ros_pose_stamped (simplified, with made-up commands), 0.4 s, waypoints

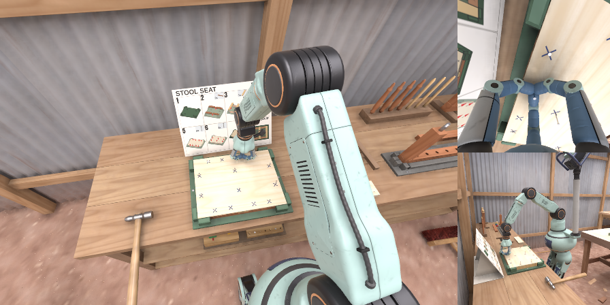R 523 54 822, 1 0 -100, -98 17 -1, 0, tips 0 -6 131, 5 4 132, -7 4 131. Base. Head -10 54. Camera 41 198 1552, 58 -10 -81, -17 -99 0
pose: {position: {x: 0.5234, y: 0.0538, z: 0.8216}, orientation: {x: -0.643, y: 0.766, z: -0.002, w: 0.005}}
gripper: {position: 0.0000}
thumb: {thumb_x: 0.0000, thumb_y: -0.0064, thumb_z: 0.1312}
index: {index_x: 0.0052, index_y: 0.0036, index_z: 0.1317}
middle: {middle_x: -0.0075, middle_y: 0.0040, middle_z: 0.1310}
base: {forward: 0.0000, left: 0.0000, turn_left: 0.000}
head: {pan: -0.170, tilt: 0.948}

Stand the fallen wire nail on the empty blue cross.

pose: {position: {x: 0.5236, y: 0.0540, z: 0.8199}, orientation: {x: -0.643, y: 0.766, z: -0.002, w: 0.004}}
gripper: {position: 0.0194}
thumb: {thumb_x: 0.0000, thumb_y: -0.0160, thumb_z: 0.1320}
index: {index_x: 0.0166, index_y: 0.0098, index_z: 0.1318}
middle: {middle_x: -0.0157, middle_y: 0.0089, middle_z: 0.1319}
base: {forward: 0.0000, left: 0.0008, turn_left: 0.000}
